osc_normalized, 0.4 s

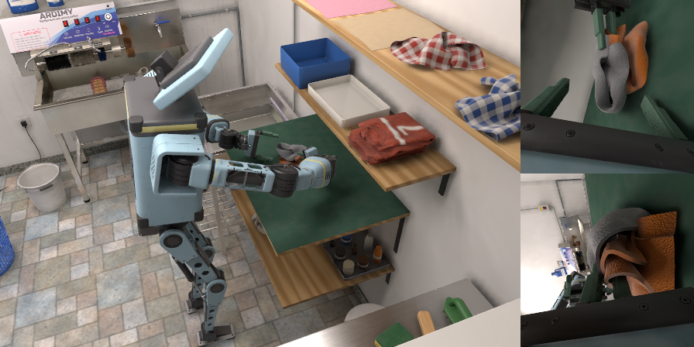R 531 30 953, -16 93 -34, 16 -32 -93, 14. L 432 121 962, 92 -30 -26, -29 -6 -96, 108. Base. Camera -31 -1358 2092, 20 75 -64, 95 -30 -5

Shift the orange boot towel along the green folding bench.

[-0.119, -0.009, -0.089, -0.120, 0.088, -0.053, 0.78, -0.036, -0.207, 0.000, 0.153, -0.049, 0.327, -0.96, 0.000, 0.000, 0.000]
